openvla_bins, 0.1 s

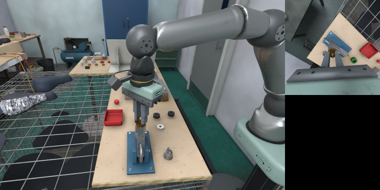R -5 70 477, -2 87 49, -75 -34 57, 16. Base. Camera 494, 2 -87 -49

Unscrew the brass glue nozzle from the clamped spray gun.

128 128 128 129 93 108 0 128 128 128
